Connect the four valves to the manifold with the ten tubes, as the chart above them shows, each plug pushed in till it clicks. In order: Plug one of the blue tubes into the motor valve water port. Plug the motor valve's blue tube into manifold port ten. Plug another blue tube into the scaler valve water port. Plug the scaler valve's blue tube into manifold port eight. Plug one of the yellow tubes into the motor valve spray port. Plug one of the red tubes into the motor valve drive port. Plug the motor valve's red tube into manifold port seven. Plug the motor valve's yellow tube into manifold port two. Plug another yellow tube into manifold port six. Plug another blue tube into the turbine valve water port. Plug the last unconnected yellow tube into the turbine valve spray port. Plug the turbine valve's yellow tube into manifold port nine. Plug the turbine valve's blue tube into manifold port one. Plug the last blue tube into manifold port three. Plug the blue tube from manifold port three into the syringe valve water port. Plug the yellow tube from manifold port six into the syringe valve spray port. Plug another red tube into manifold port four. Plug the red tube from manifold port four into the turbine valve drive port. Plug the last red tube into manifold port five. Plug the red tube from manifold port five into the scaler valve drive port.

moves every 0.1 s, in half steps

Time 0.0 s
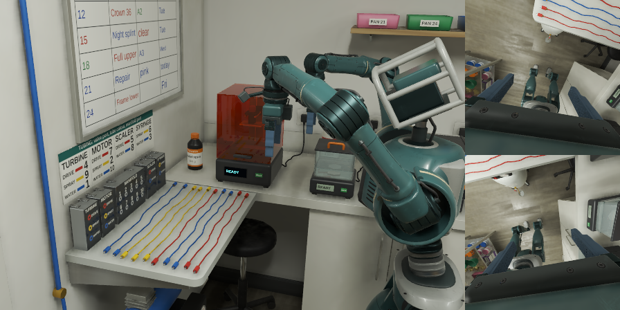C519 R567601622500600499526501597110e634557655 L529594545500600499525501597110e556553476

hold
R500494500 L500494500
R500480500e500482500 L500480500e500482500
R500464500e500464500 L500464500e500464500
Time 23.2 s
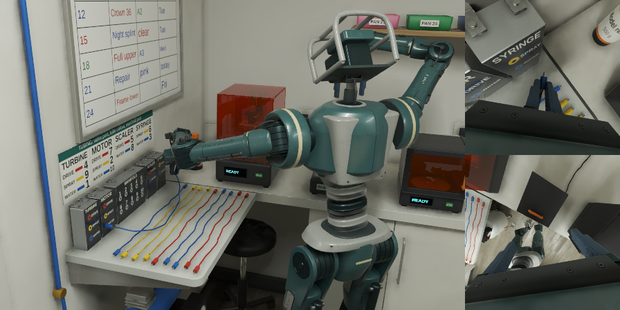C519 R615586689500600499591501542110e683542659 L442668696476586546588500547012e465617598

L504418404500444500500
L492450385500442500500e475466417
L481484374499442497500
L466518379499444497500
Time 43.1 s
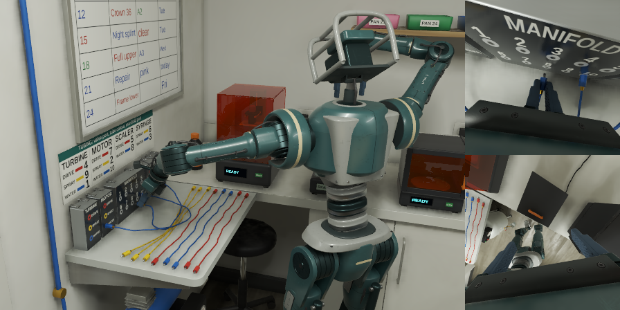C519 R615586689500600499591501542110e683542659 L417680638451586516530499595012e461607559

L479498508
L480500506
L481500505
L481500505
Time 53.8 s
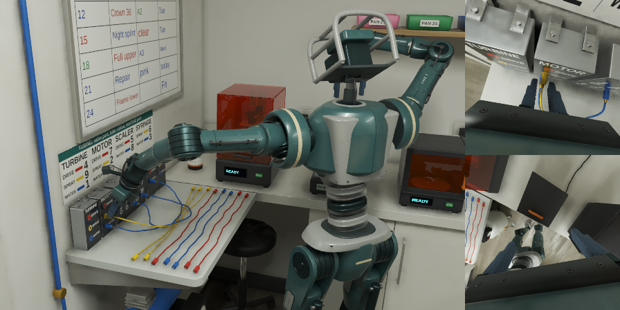C519 R615586690500600499591501542110e683542659 L403668595451586514526499597022e471586533

L554480465500456500500
L555494459500446500500
L556502454500444500500
L555504452500444500500
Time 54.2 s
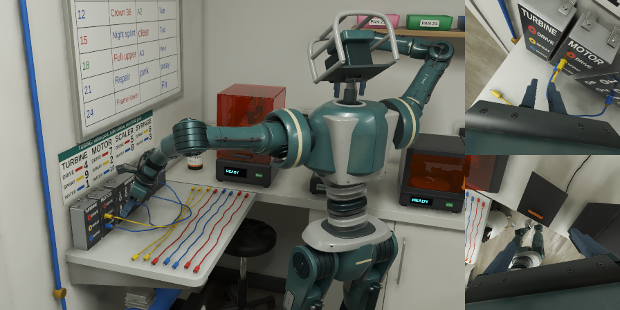C519 R615586690500600499591501542110e683542659 L415665586449586497490498600022e474582530

L554504453500444500500e507498492
L552504452501444498500e506502494
L552504449499444497500e506502490
L553504448498444499500
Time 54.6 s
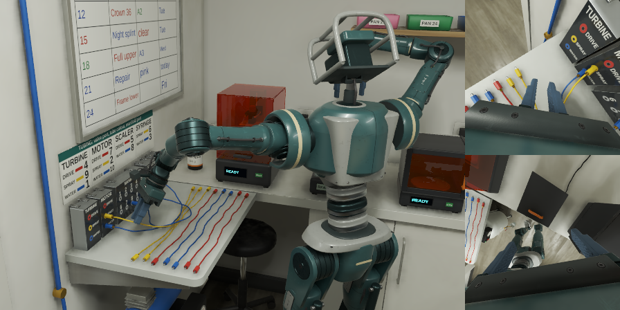C519 R615586690500600499591501542110e683542659 L425666577454586479456498590022e476582528

L552506449500444500500
L553512455500444500500
L555520459500444500500
L555530468500444500500
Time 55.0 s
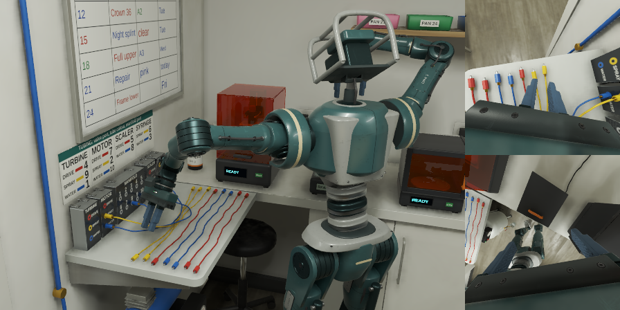C519 R615586689500600499591501542110e683542659 L436668567467587463424498565022e476581527

L552536473501446498500
L533540469501456498500
L514538462498470499500
L501528471500484500500
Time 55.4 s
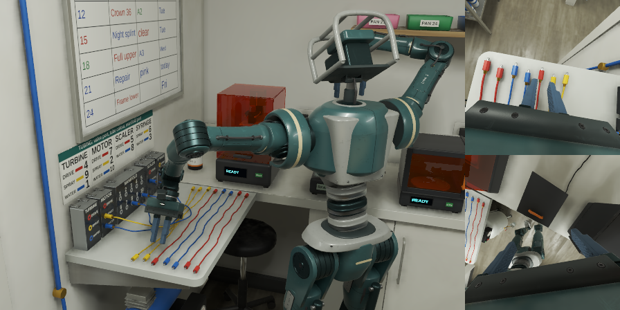C519 R615586690500600499591501542110e683542659 L445677559483587454405499532022e475583529

L499514486500494500500
L499504495
hold
hold
hold
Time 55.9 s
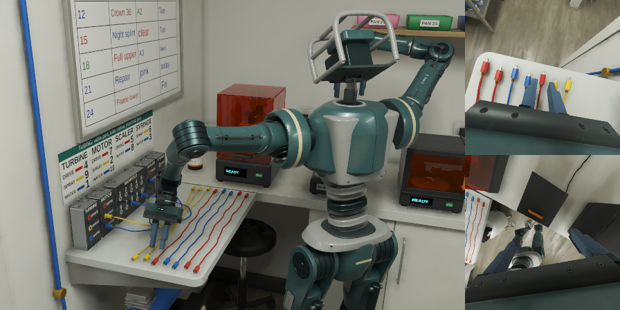C519 R615586690500600499591501542110e683542659 L444679557485587453404499529022e475583529

L496520488
L493540477
L493546481
L495538492
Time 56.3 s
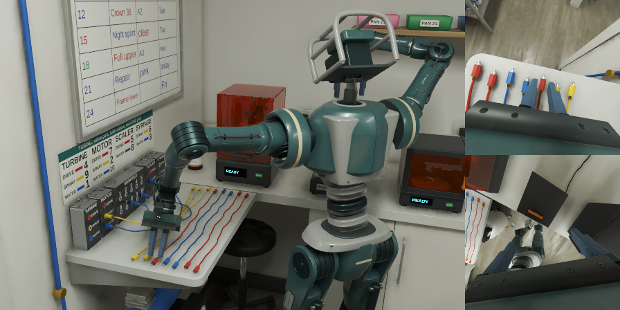C519 R615586689500600499591501542110e683542659 L443685554485587453404499530022e473584531

L499526497
L500514500
L500506500
L500504500
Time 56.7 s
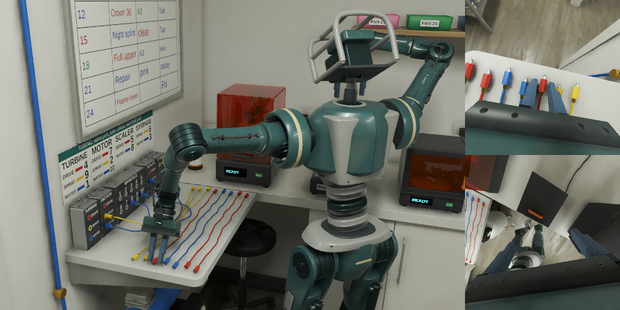C519 R615586690500600499591501542110e683542659 L443689554485587453404499529022e472586532

hold
hold
L500502500
L500500500500500500478
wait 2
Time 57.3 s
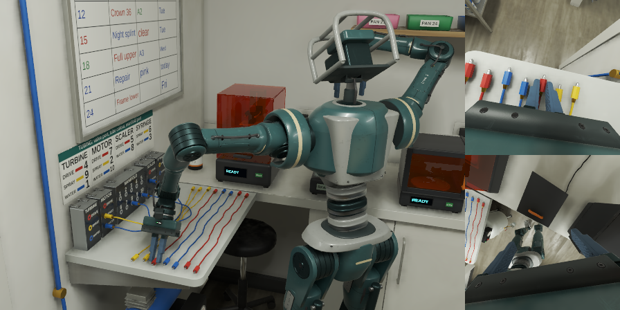C519 R615586689500600499591501542110e683542659 L443689554485587453404499529012e472586532

hold
L500496500
L499470502501506498500
L497440505501516498500
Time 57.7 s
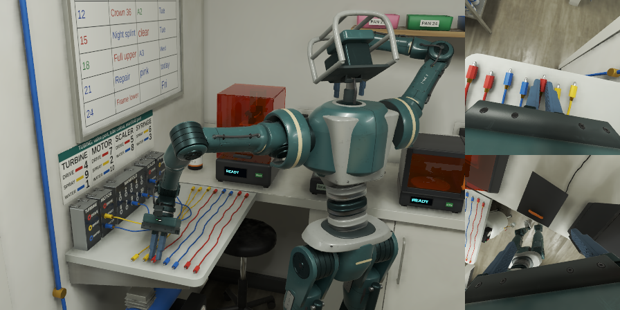C519 R614586690500600499591501542110e683542659 L443685554484587454405499533012e473585531

L491424515502534501500
L484420523499550502500e537464466
L478422529500556500500e539468467
L474424531500556500500
